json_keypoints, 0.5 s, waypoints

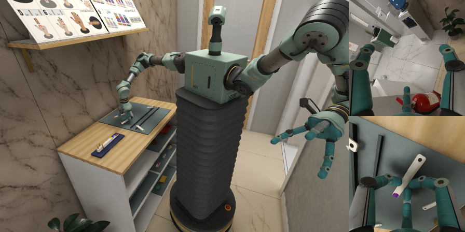R 327 -521 28, 0 0 -100, 33 -94 0, 15, tips 0 -20 133, 10 8 131, -12 8 131. L 250 523 392, 90 -12 -41, -26 -92 -30, 142, tips 0 82 147, 71 -41 147, -71 -41 147. Base. Camera 761 601 732, -53 -68 -51, -78 63 -1
{"right": {"points": [327.2, -521.0, 148.2, 321.4, -504.5, 28.2, 332.9, -537.7, 28.2], "thumb": [0.0, -19.7, 132.9], "index": [10.3, 7.7, 131.4], "middle": [-11.7, 7.8, 131.4]}, "left": {"points": [141.3, 537.5, 441.7, 228.3, 448.2, 368.1, 270.9, 596.9, 416.6], "thumb": [0.0, 82.0, 146.6], "index": [71.1, -41.0, 146.5], "middle": [-71.1, -41.0, 146.5]}, "base": [0.0, 0.0, 0.000]}

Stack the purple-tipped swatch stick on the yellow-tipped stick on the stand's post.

{"right": {"points": [428.0, -411.3, 191.8, 454.1, -415.8, 74.3, 461.8, -433.9, 78.5], "thumb": [0.0, -15.9, 131.0], "index": [9.2, 5.6, 130.0], "middle": [-10.9, 6.4, 130.3]}, "left": {"points": [141.4, 537.9, 441.5, 228.4, 448.5, 368.0, 271.1, 597.2, 416.3]}, "base": [0.2, 0.1, 0.000]}
